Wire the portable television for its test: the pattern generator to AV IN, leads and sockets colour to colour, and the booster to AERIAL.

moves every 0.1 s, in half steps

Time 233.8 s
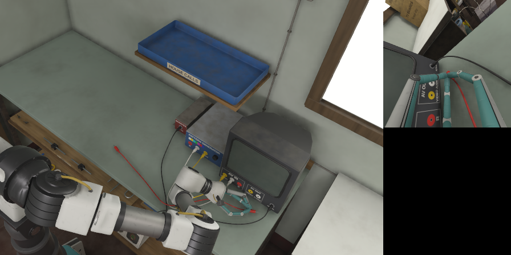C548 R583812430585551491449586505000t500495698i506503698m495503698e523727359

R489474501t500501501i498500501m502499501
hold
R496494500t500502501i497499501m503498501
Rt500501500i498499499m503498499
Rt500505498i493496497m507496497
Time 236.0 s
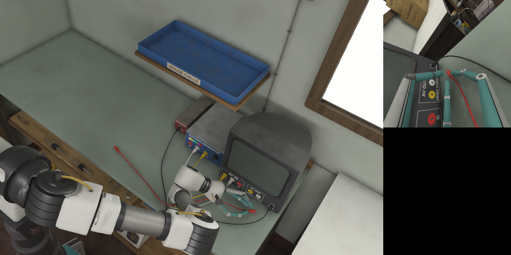C548 R583813430585551489450586507021t500483699i515509699m485509700e522728361

R505522497
R500516500
R497514499
R497510499
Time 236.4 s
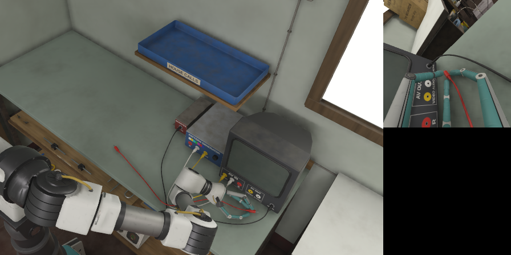C548 R584816430586550489450586507020t500483699i515506699m486506699e521730362

Ri500503501
Ri500505501m499505501
Rt500502500i498504501m502503501
Rt500504500i496502501m503502501
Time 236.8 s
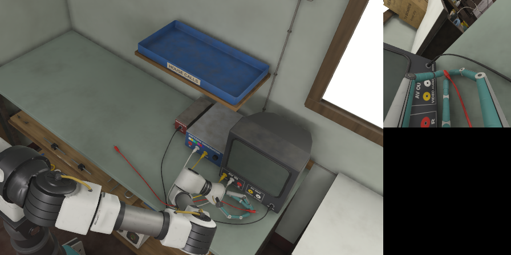C548 R583817430586550489450586507017t500484699i515504699m486504699e521730362

Rt500501500i499504501m500504501
Rt500504499i494501499m506500499
Rt500506498i492500498m508499498
Ri492500498
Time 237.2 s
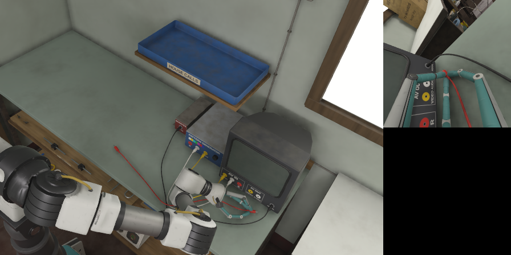C548 R584817430586550489450586507006t500490698i509502697m492502698e521730362

Rt500504499i494500499m505500499
Rm505500499
hold
R497498499
hold
R497492499
R497486499
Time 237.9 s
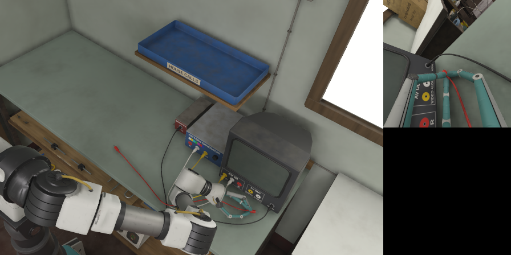C548 R584817430586551489450586507005t500491698i509502698m492502698e521730362

R497478499t500502500
R495470498i495499498m506499498
R491464500m505499499
R487458500
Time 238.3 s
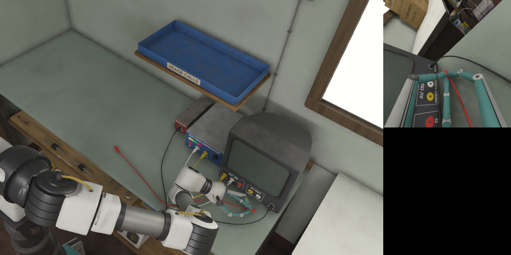C548 R583813430585551489450586507003t500492698i508503698m492502698e522728361

R488464502
R493476499
R496488500
hold
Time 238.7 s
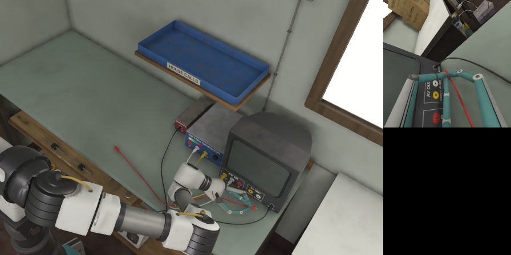C548 R582809430586551489450586507003t500492698i508502698m492502698e523727359

hold
hold
R496498500499496498500
R493498499500492496500
R490498498499486494500
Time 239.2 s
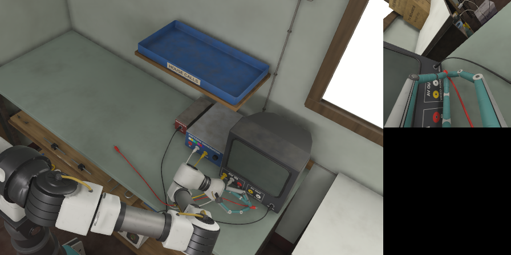C548 R582809430586550490450587506003t500492698i508502698m492502698e522727359

R488498499501480493500
R486498499502474492500
R486496499502472492500
R484496500503470494500e502480456
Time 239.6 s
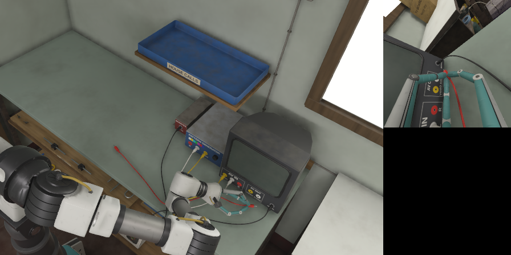C548 R580809431589546503454589500003t500492698i508502698m492502698e522726353

R486496499503468496500
R487496500504468500500
R487496500507468501500
R487496500507468501500
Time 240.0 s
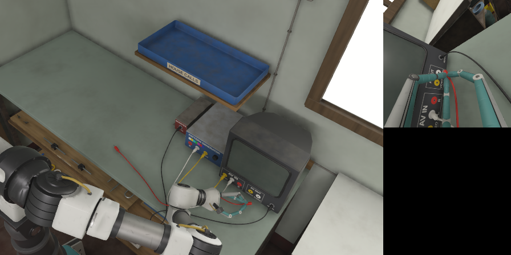C548 R578808433587545521456589493003t500492698i508502698m492502698e522722345

R486496503507468501500
R486496503508468502500
R487498505509468504500
R488498504511470503500
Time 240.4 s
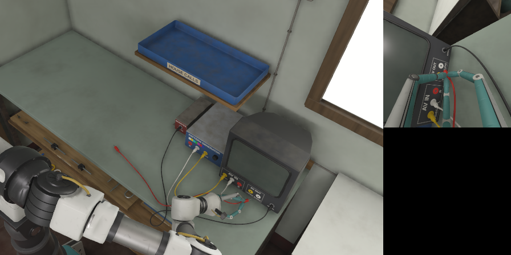C548 R575808434581544539456589489003t500492698i508502698m492502698e521718337

R488498507512470505500
R488496507512470505500
R488496507511470508500
R489498508511470508500
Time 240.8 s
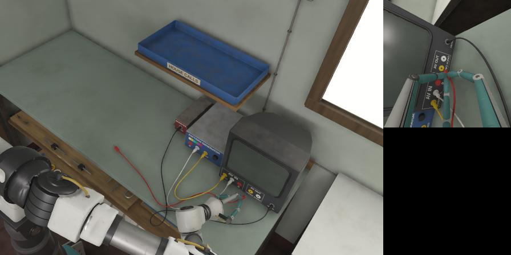C548 R573808437571543556456589488003t500492698i508502698m492502698e520715331

R490498510514472509500
R490498510515472510500
R490498510514472513500
R489500513514472513500
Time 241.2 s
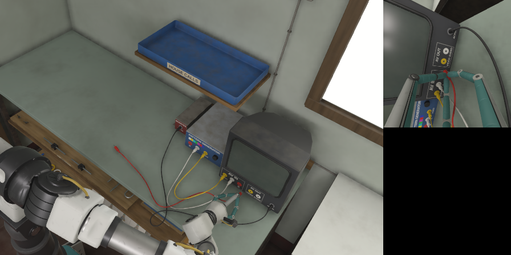C548 R570808440557542571452587487003t500492698i508502698m492502698e519713327

R490500512512474514500
R490502512512476514500
R492500511509480513500
R491500509507484510500
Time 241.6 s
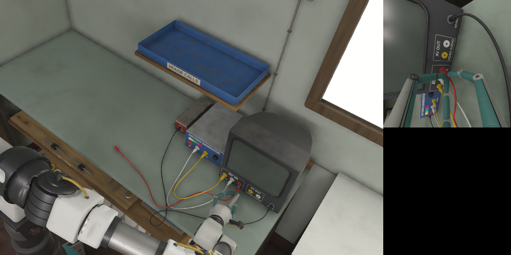C548 R569809442543540581447584486003t500492698i508502698m492502698e519712328

R492498506506488508500
R493498504
hold
hold
